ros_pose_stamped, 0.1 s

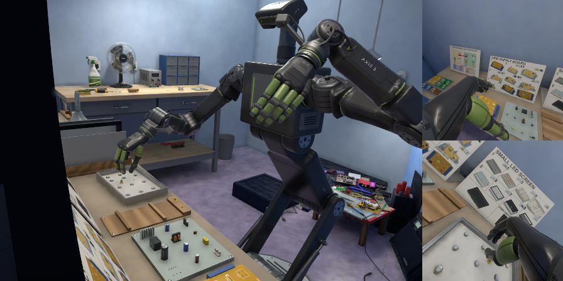R 553 -192 78, 22 2 -98, 96 17 22, 17, tips 15 31 124, 23 63 126, 6 63 126, -10 41 67, -21 39 60. L 437 329 388, 36 -42 -83, -76 -65 1, 96, tips 15 12 123, 21 -106 124, 4 -106 125, -13 -107 122, -28 -104 102. Base. Camera 919 828 513, -55 -78 -29, -82 57 5
right_pose: {position: {x: 0.5528, y: -0.1918, z: 0.0782}, orientation: {x: 0.640, y: 0.760, z: 0.080, w: 0.077}}
right_gripper: {position: 0.0171}
right_thumb: {thumb_x: 0.0155, thumb_y: 0.0309, thumb_z: 0.1244}
right_index: {index_x: 0.0235, index_y: 0.0631, index_z: 0.1258}
right_middle: {middle_x: 0.0061, middle_y: 0.0630, middle_z: 0.1257}
right_ring: {ring_x: -0.0097, ring_y: 0.0407, ring_z: 0.0665}
right_little: {little_x: -0.0211, little_y: 0.0388, little_z: 0.0599}
left_pose: {position: {x: 0.4373, y: 0.3289, z: 0.3880}, orientation: {x: 0.871, y: -0.398, z: 0.260, w: 0.122}}
left_gripper: {position: 0.0960}
left_thumb: {thumb_x: 0.0150, thumb_y: 0.0120, thumb_z: 0.1231}
left_index: {index_x: 0.0211, index_y: -0.1057, index_z: 0.1242}
left_middle: {middle_x: 0.0040, middle_y: -0.1062, middle_z: 0.1253}
left_ring: {ring_x: -0.0125, ring_y: -0.1069, ring_z: 0.1215}
left_little: {little_x: -0.0281, little_y: -0.1044, little_z: 0.1022}
base: {forward: 0.0000, left: 0.0000, turn_left: 0.000}

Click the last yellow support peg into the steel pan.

right_pose: {position: {x: 0.5355, y: -0.1576, z: 0.0828}, orientation: {x: 0.631, y: 0.756, z: 0.127, w: 0.120}}
right_gripper: {position: 0.0170}
right_index: {index_x: 0.0234, index_y: 0.0633, index_z: 0.1259}
right_middle: {middle_x: 0.0061, middle_y: 0.0628, middle_z: 0.1257}
right_ring: {ring_x: -0.0098, ring_y: 0.0407, ring_z: 0.0666}
right_little: {little_x: -0.0209, little_y: 0.0388, little_z: 0.0599}
left_pose: {position: {x: 0.4376, y: 0.3289, z: 0.3877}, orientation: {x: 0.871, y: -0.398, z: 0.260, w: 0.122}}
